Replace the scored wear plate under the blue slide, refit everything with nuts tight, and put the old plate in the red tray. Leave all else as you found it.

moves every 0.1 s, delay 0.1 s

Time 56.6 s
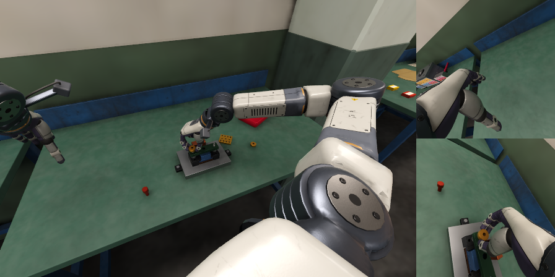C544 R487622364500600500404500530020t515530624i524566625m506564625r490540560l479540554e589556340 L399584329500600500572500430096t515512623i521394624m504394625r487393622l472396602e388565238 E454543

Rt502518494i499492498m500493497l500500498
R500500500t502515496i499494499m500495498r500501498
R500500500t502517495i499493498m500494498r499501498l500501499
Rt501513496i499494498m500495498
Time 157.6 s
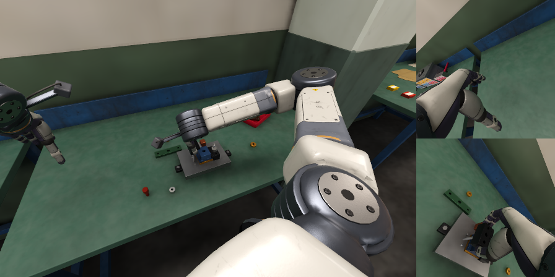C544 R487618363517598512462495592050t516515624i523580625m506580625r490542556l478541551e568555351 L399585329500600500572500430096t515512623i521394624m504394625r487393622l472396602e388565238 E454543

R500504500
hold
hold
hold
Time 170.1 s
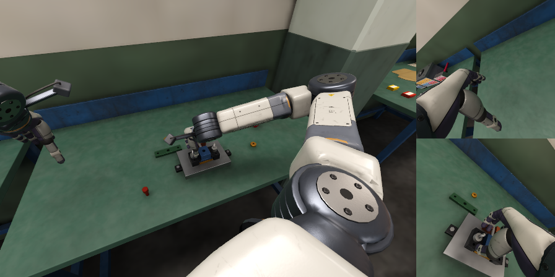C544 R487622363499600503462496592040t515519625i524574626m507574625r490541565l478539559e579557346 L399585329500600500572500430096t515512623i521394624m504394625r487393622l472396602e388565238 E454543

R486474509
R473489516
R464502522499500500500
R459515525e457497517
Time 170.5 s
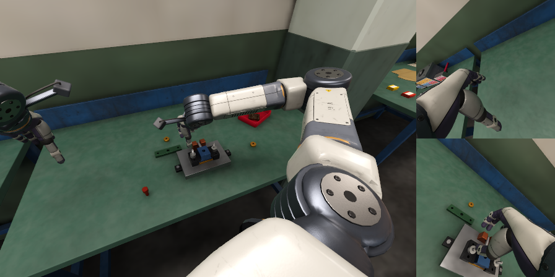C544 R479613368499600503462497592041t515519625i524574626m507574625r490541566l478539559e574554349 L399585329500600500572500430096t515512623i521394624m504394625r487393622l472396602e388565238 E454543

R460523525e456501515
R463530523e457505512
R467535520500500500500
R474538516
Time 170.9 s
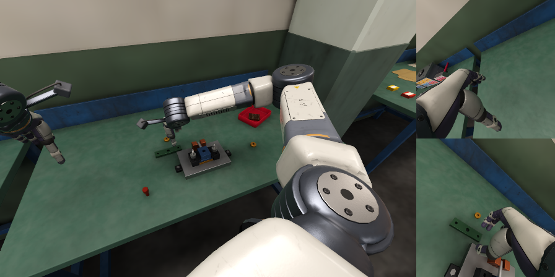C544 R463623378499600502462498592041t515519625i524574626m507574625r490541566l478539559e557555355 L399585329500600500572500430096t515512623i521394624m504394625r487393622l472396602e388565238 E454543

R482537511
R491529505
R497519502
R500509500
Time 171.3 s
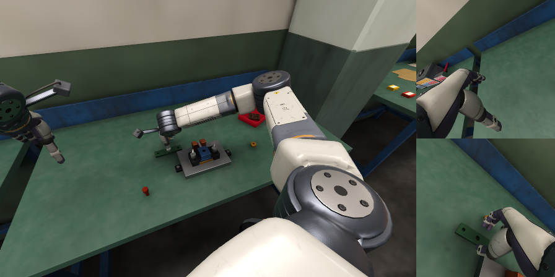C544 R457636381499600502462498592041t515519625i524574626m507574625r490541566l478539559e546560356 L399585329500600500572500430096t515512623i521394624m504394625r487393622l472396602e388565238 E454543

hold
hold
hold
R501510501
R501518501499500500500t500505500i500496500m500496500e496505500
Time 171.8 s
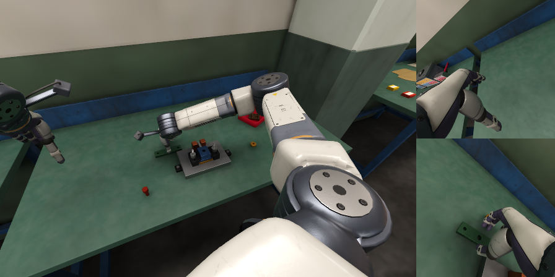C544 R457638382499600502462498592041t515519625i524574626m507574625r490541566l478539559e546561357 L399585329500600500572500430096t515512623i521394624m504394625r487393622l472396602e388565238 E454543

R500517500t500508498i500496499m500497499r500500499e495504500
R500510500t500504500i500496500m500497500r500499500
Rt501509498i499495499m500496499r500500499
R500501500t501517496i499492498m499492498r500500497l501500498
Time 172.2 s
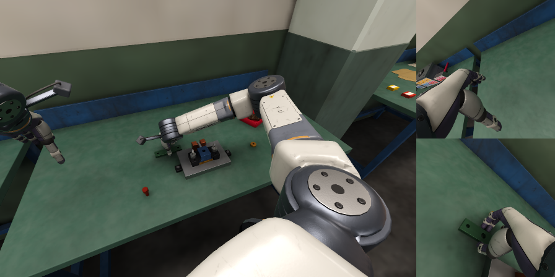C544 R457644382499600501462499592031t515525624i524571625m507571625r490541566l478539559e544564357 L399585329500600500572500430096t515512623i521394624m504394625r487393622l472396602e388565238 E454543

Rt502518495i499491498m499492498
Rt502524492i499489497m499490496r500500497l501501497
Ri499489497r500500497
Rt502524492i499487497m500488496l500500498
Rt502524492i499486497r500500497l500500498
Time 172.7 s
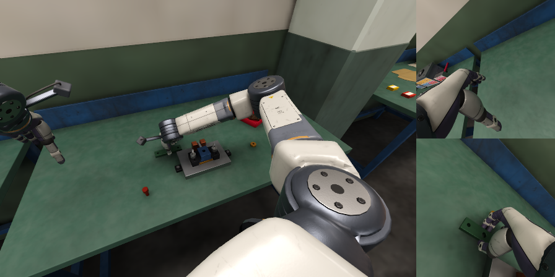C544 R457644382499600501462499592025t515528623i523568625m506568624r490541563l479540556e544564357 L399585329500600500572500430096t515512623i521394624m504394625r487393622l472396602e388565238 E454543

Rl500500498
Ri498487496r500501497l500501498
hold
R500497500t503525491r500501498l500501498
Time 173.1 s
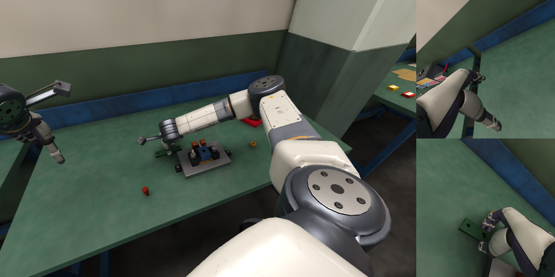C544 R457644382499600501462499592025t515528624i524567625m506568624r490541559l479541553e544564357 L399585329500600500572500430096t515512623i521394624m504394625r487393622l472396602e388565238 E454543

R500490500
R504479499r499501498l500501498
R510467496
R520460493
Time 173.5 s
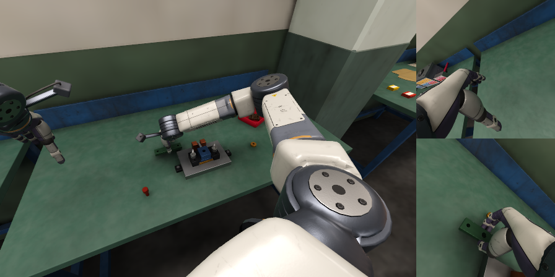C544 R458639381499600501462499592025t515528624i523567625m506568624r490542557l478542551e546562356 L399585329500600500572500430096t515512623i521394624m504394625r487393622l472396602e388565238 E454543

R528459490e535483495
R535462488e540486490
R539466487e544489487
R541470487500501500500e546492484
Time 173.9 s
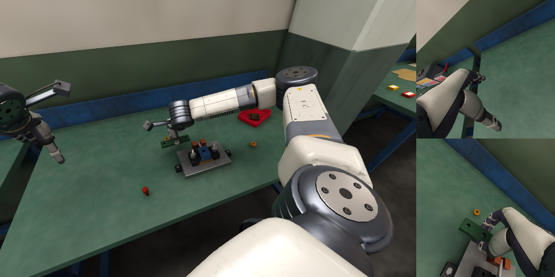C544 R470623377499600501462498592025t515528624i523567625m506568624r490542556l478542551e559556354 L399585329500600500572500430096t515512623i521394624m504394625r487393622l472396602e388565238 E454543

R543474486
R544480485
R544487485
R537497487
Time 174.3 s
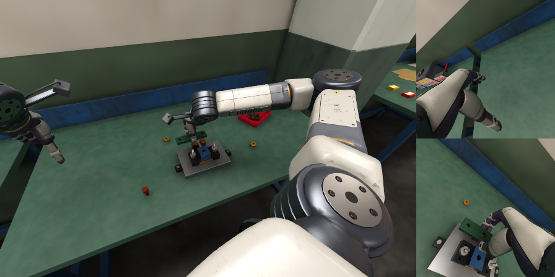C544 R488613371499600502463498593025t515528624i523567625m506568624r490542556l478542551e579555346 L399585329500600500572500430096t515512623i521394624m504394625r487393622l472396602e388565238 E454543

R526509491
R514515495
R505515498
R501511499
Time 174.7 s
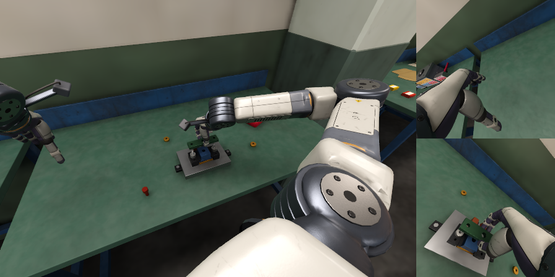C544 R498617368499600501463498593025t515528624i523567625m506568624r490542556l478542551e590557338 L399585329500600500572500430096t515512623i521394624m504394625r487393622l472396602e388565238 E454543

hold
R500500500
hold
hold
hold
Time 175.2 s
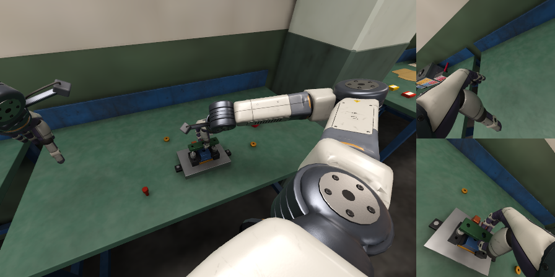C544 R498619368499600501463498593025t515528624i523567625m506568624r490542556l478542551e590557339 L399585329500600500572500430096t515512623i521394624m504394625r487393622l472396602e388565238 E454543

R500500499
hold
R500502498
R500504499
R500505500
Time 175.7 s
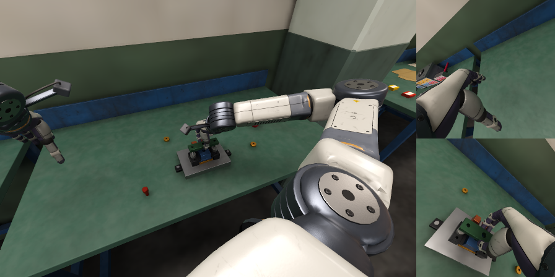C544 R498620368499600501463498593025t515528624i523567625m506568624r490542556l478542551e590557339 L399585329500600500572500430096t515512623i521394624m504394625r487393622l472396602e388565238 E454543

R500505500
R500505500
R500505500
R500504500
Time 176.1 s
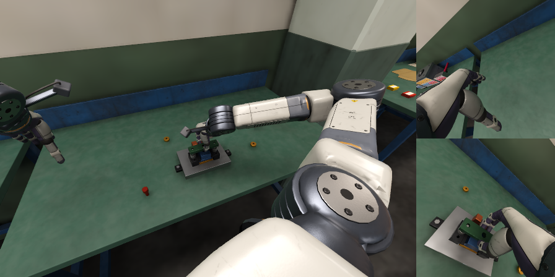C544 R498623368499600501463498593025t515528624i523567625m506568624r490542556l478542551e590557339 L399585329500600500572500430096t515512623i521394624m504394625r487393622l472396602e388565238 E454543

R500504499
R500504499
R500505500
R500505500
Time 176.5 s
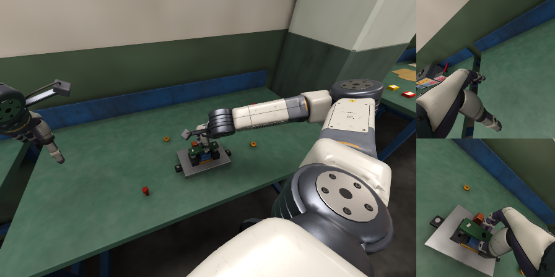C544 R498625368499600501463498593025t515528624i523567625m506568624r490542556l478542551e589558339 L399585329500600500572500430096t515512623i521394624m504394625r487393622l472396602e388565238 E454543

R500504500
R500502499
hold
R500500500500500499500
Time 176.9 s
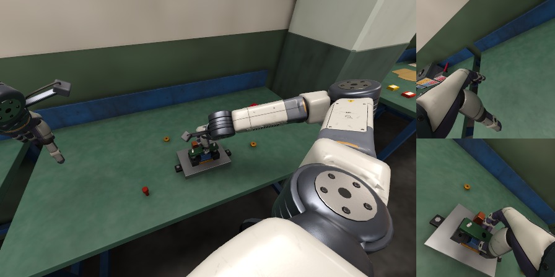C544 R498627368499600501463498593025t515528624i523567625m506568624r490542556l478542551e589558340 L399585329500600500572500430096t515512623i521394624m504394625r487393622l472396602e388565238 E454543

hold
hold
R500501500t501513496i499493498m500494498
Rt500499500i500499500m500499500
Rt500498500i500502500m500502500
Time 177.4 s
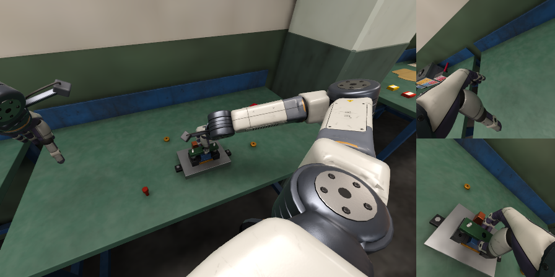C544 R498627368500600501463499593025t515528624i523567625m506568624r490542556l478542551e588558340 L399585329500600500572500430096t515512623i521394624m504394625r487393622l472396602e388565238 E454543

Rt500496500i500504500m500504500
Ri500504500m500504500
hold
Rt500497500m500501500r500500503l501498502
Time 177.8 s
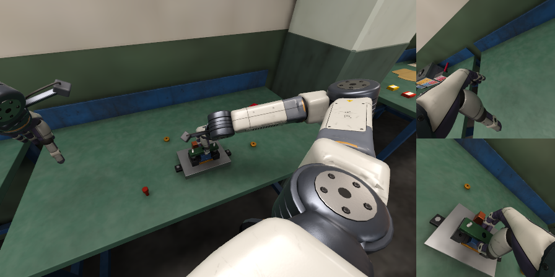C544 R498627368500600501463499593032t515524624i523571625m506571625r490542556l478542551e588558340 L399585329500600500572500430096t515512623i521394624m504394625r487393622l472396602e388565238 E454543

Rr500499504l500499503
R500496500i500501500m500501500r501497505l501498506
R500488500t500498501m500501501r500499506l500500504
R498480501500499500500l500500502
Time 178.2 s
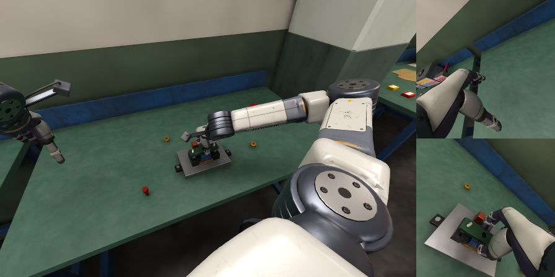C544 R498627368500600501463499593036t515522624i523572625m506572625r490541560l478540554e588558340 L399585329500600500572500430096t515512623i521394624m504394625r487393622l472396602e388565238 E454543

R495474503500497500500r500501503l500500502
R487475509500495500500r500500502
R476482518500493500500r500500502
R465491525500490500500l500500501e472493518
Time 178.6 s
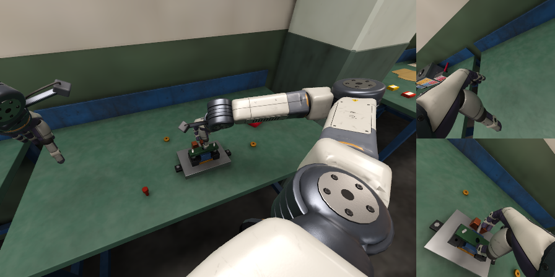C544 R495617370500600501459499591038t515520625i523573625m506573626r490541565l478540558e588557340 L399584329500600500572500430096t515512623i521394624m504394625r487393622l472396602e388565238 E454543

R459500529500489500500r500500501e465492521
R457506530500489500500e463493520
R459511529500490500500l501499501
R459513530500490500500
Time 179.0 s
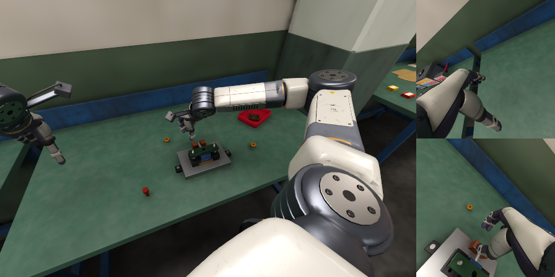C544 R480617380500600501446499584038t515520625i523573625m506573626r490540566l478540558e575555348 L399585329500600500572500430096t515512623i521394624m504394625r487393622l472396602e388565238 E454543

R460517529500489500500
R462521528500489500500
R464526526500489500500e459507511
R468529523500490501500e460508508
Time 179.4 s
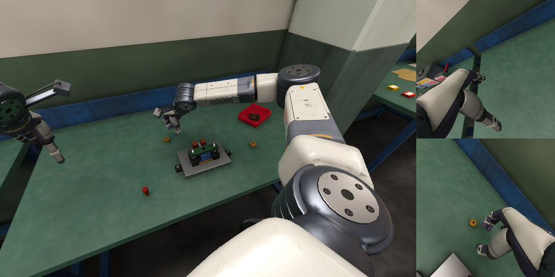C544 R463623393500600500434500575038t515520625i523573625m506573626r490540566l479539559e558555355 L399585329500600500572500430096t515512623i521394624m504394625r487393622l472396602e388565238 E454543

R475531518501491501500
R485528511501493500500
R493522505500496500500
R499513502
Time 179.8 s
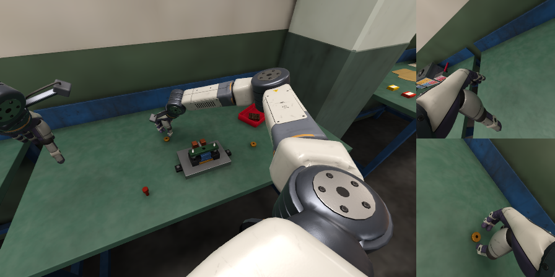C544 R453633400500600500425500566038t515520625i523573625m506573626r490540566l479539559e544559357 L399585329500600500572500430096t515512623i521394624m504394625r487393622l472396602e388565238 E454543

R501506500
hold
hold
hold
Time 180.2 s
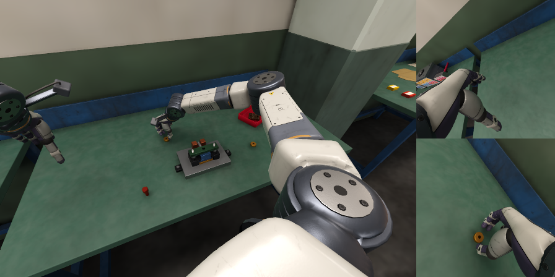C544 R452638401500600500424500565038t515520625i523573625m506573626r490540566l479539559e543561357 L399584329500600500572500430096t515512623i521394624m504394625r487393622l472396602e388565238 E454543

R501510501
R501518501500499500500t500504500i500496501m500496500
R500518500t500505499i500499500m500497499r500500499
R499510500t500504500i500497500m500497500r500500499
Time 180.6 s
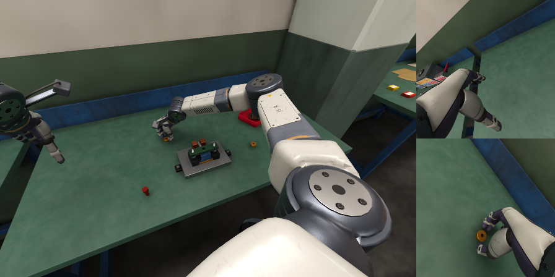C544 R452642401500600500423500564035t515522625i523571626m506571626r490540566l479539559e542562357 L399584329500600500572500430096t515512623i521394624m504394625r487393622l472396602e388565238 E454543

Rt500505499i500498499m500497499
R501501500t500499500i501500500m500501500r500500501
Rt500505499i500497499m500497499r500500499
Rt501509498i500495499m500495499r500500497l500500498
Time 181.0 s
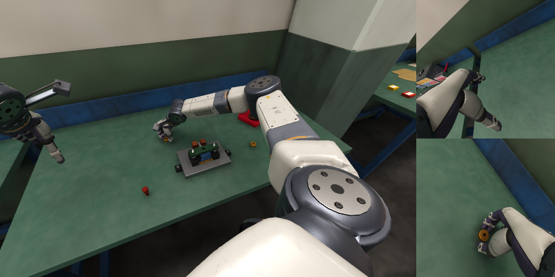C544 R452644401500600500423500564029t515525624i524570625m506569625r490540566l479539559e541564357 L399584329500600500572500430096t515512623i521394624m504394625r487393622l472396602e388565238 E454543

Rt501513497i499493499m500493498l501500497
Rr500500497
Rt501510498i499494499m500495499r500500497l501501497
hold
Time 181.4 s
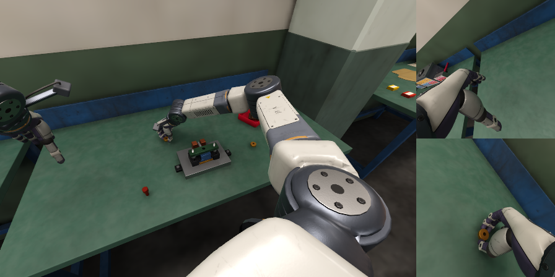C544 R452644401500600500423500564022t515530623i523567625m506566624r490540562l479539557e542564357 L399585329500600500572500430096t515512623i521394624m504394625r487393622l472396602e388565238 E454543

Ri499493499r500500497l500500498
Rt501511497m500494498r500500497l500500498
R500496500i499493498l500500498
R500489500500499500500
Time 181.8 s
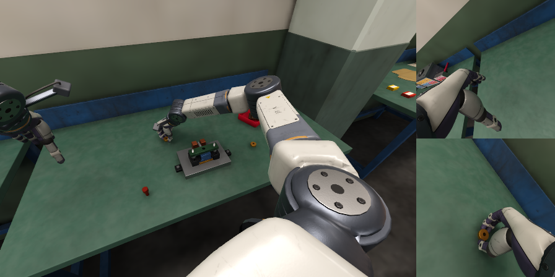C544 R452644401500600500423500564021t515530624i523566625m507565625r490540559l479540554e542564357 L399585329500600500572500430096t515512623i521394624m504394625r487393622l472396602e388565238 E454543

R503478496500497500500t501512497r500501498l500501498
R511467488500493500500e522482499
R519461480500490500500
R526461474500489500500r499501499l500501499
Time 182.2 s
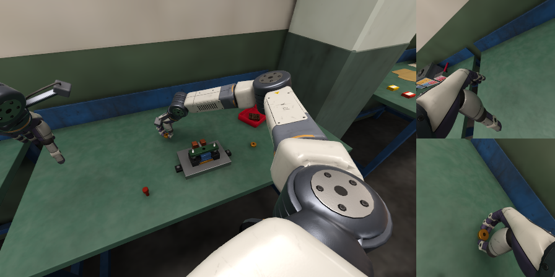C544 R455634398500600500419500559021t515530624i523566625m507565625r490541557l479541552e547561356 L399585329500600500572500430096t515512623i521394624m504394625r487393622l472396602e388565238 E454543

R530466469500488500500
R532469467500488500500
R534473465499488500500r500502499
R535476463499488500500
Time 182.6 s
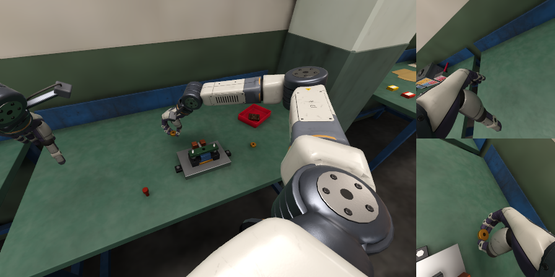C544 R467621385500600501411499545021t515530624i523566625m507565625r490542556l478542551e564555353 L399585329500600500572500430096t515512623i521394624m504394625r487393622l472396602e388565238 E454543

R536481462499488500500
R536487462499488500500
R533496467499489500500
R525508475499491500500
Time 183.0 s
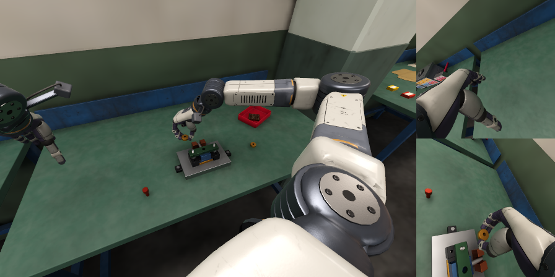C544 R482614370499600501404499529021t515529624i523566625m507565625r490543556l478542551e583556344 L399585329500600500572500430096t515512623i521394624m504394625r487393622l472396602e388565238 E454543

R515516484499494499500
R506517493500496499500
R501512499
R500506500
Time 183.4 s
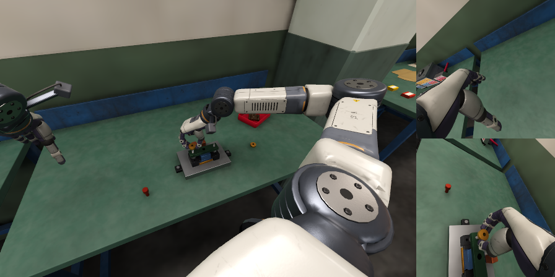C544 R487619364500600501402500521021t515529624i523566625m507565625r490543556l478542551e589557339 L399585329500600500572500430096t515512623i521394624m504394625r487393622l472396602e388565238 E454543

R500501500
hold
hold
R500500500
R500501500499500500500
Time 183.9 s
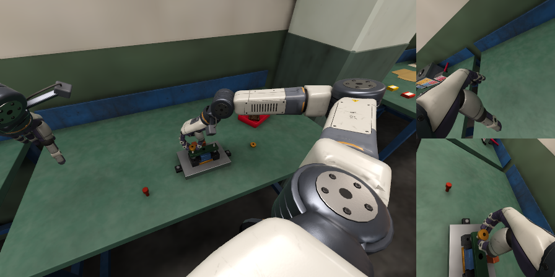C544 R487620364500600501402500521021t515529624i523566625m507565625r490543556l478542551e589557339 L399585329500600500572500430096t515512623i521394624m504394625r487393622l472396602e388565238 E454543

R500502500
R500503500
R500504500
R500504500
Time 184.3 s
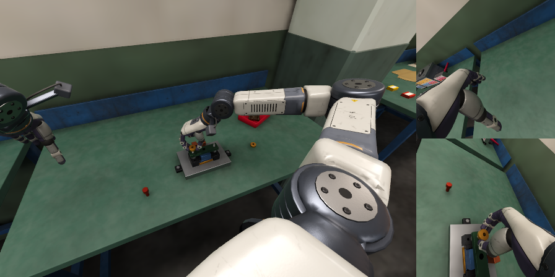C544 R487621364500600500402500521021t515529624i523566625m507565625r490543556l478542551e589557340 L399585329500600500572500430096t515512623i521394624m504394625r487393622l472396602e388565238 E454543

R500504500
R500504500
R500503500
R500502500
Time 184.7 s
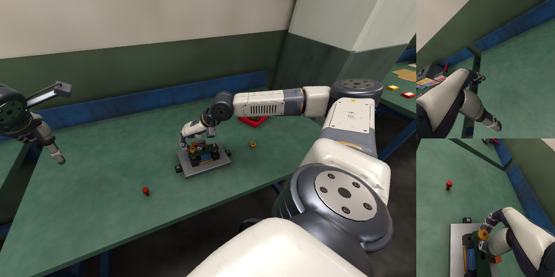C544 R487623364500600500402500521021t515530624i523566625m507565625r490543556l478542551e589557340 L399585329500600500572500430096t515512623i521394624m504394625r487393622l472396602e388565238 E454543

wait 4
R501501500
hold
hold
R500501500500510500500t501519494i499489498m499491497r500500501
R500501500500520500500t502525491i499486496m499488496
R500501499500528500500
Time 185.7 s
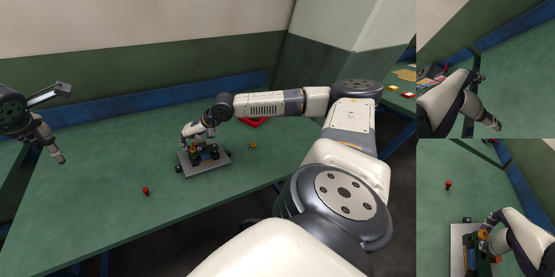C544 R487623364500600500403500526021t515530624i523566625m507565624r490543556l478542551e589557340 L399585329500600500572500430096t515512623i521394624m504394625r487393622l472396602e388565238 E454543

R499502500500530500500t502520494i498490497m500491497
R499502500500521500500t501506499i499497500m500497499
R499501500t501499500i499502500m500501500
Rt501497500i500504500m500504500
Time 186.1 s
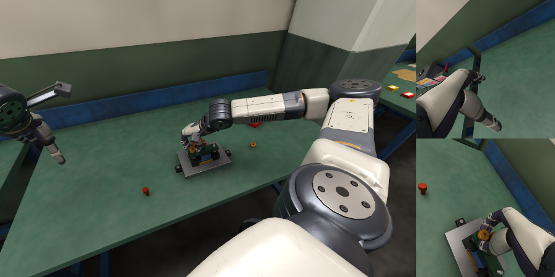C544 R487623364500600500419500558021t514530624i524565625m506564625r490543556l478542551e588558340 L399585329500600500572500430096t515512623i521394624m504394625r487393622l472396602e388565238 E454543

hold
hold
R498500500
R492499500
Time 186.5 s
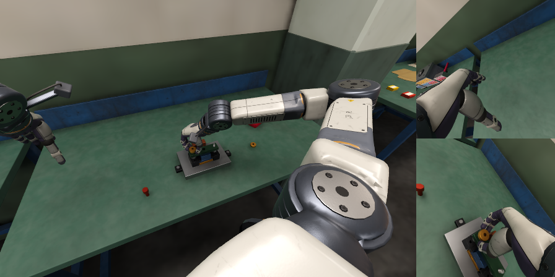C544 R487624364500600500419500559027t514526624i524569625m506568625r490543556l478542551e588558340 L399585329500600500572500430096t515512623i521394624m504394625r487393622l472396602e388565238 E454543

R485498500i500499500
R484498493
R488499486t502506499
R501499484t502508498
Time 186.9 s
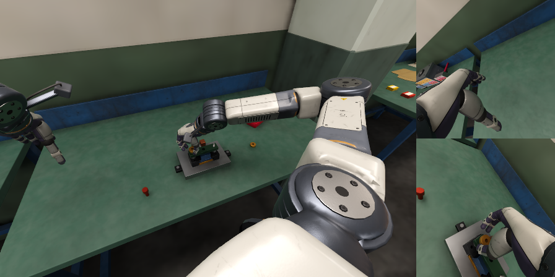C544 R483623363500600500419500559033t513520625i524569625m506568625r490543556l478542551e584558343 L399585329500600500572500430096t515512623i521394624m504394625r487393622l472396602e388565238 E454543

R514500488t501502499i500501500r500499502l500499501
R523500496t500498500m500501500r500498504l501497503
R524500504t500497501r500500504l501498505
R523501513r500499505l500500504
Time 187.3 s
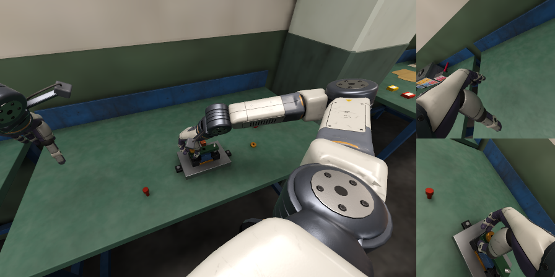C544 R486623358500600500419500559027t515527623i524569625m506569625r490542557l478541551e588558340 L399585329500600500572500430096t515512623i521394624m504394625r487393622l472396602e388565238 E454543

R521502521m498489498r500499504l500500503
R515502524m497483497
R508503524i497491499m498483496l500500502
R496502518i496486499m499495499
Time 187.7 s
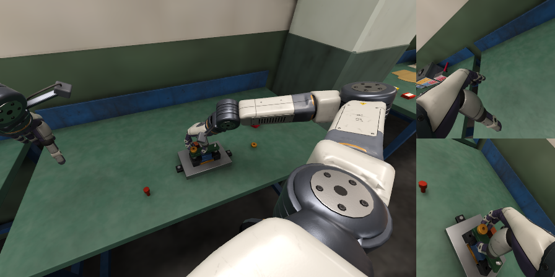C544 R492622363499600500419499558038t515525624i527580626m507575626r490541563l478539556e594558336 L399586329500600500572500430096t515512623i521394624m504394625r487393622l472396602e389565238 E454543

R484501512i498491499m500502500
R476500504t500499500i500499500m501504501r500500501l501500501
R474500496i501502500m501504501r500500502e479497515 Le499500500
R479500488l501500501
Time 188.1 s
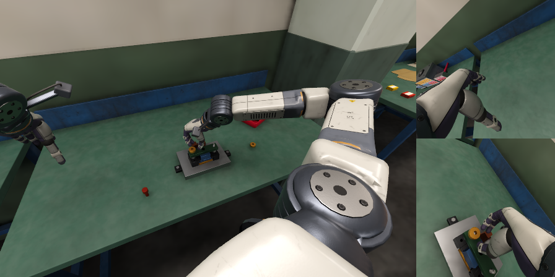C544 R487623369500600499419500559028t515525624i523566625m506568624r490541564l478540558e587558341 L399585329500600500572500430096t515512623i521394624m504394625r487393622l472396602e388565238 E454543

R483499481i500502500
R489500476t512507500
R494499474t517512501
R504499480t515516500
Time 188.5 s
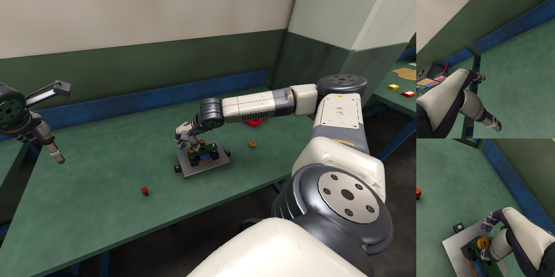C544 R481623363500600499419500559042t507513624i524570625m506570625r490541566l479540559e581557344 L399585329500600500572500430096t515512623i521394624m504394625r487393622l472396602e387565238 E454543

R516500488t503505500
R524501497t498499500
R526500504t495497500l500499501
R523501512
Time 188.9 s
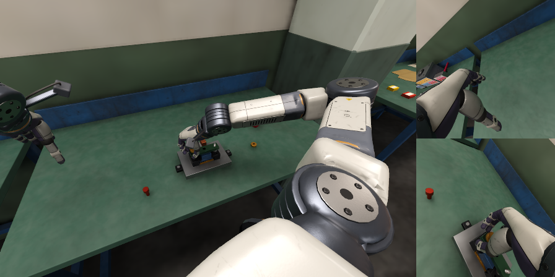C544 R486623358500600500419500559030t519527624i523570625m507572626r490541566l479540559e588557340 L399585329500600500572500430096t515512623i521394624m504394625r487393622l472396602e388565238 E454543

R520502520m497488498
R514503524m497482497
R508503524t500499500i497490499m498483496
R496502518i497486499m500495498
